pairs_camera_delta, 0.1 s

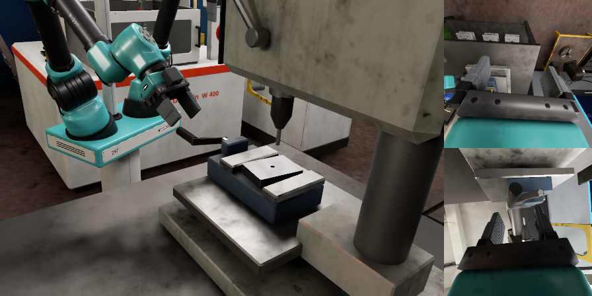R -85 -76 850, 58 81 -10, 58 -33 74, 56. L 18 -380 1114, -5 90 43, 88 -17 44, 94. Camera 520, 5 -90 -43

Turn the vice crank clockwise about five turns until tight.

R: position x=-15 y=+2 z=+23 rotation rx=-1.6 ry=+7.1 rz=+2.4 | L: position x=+0 y=+0 z=+0
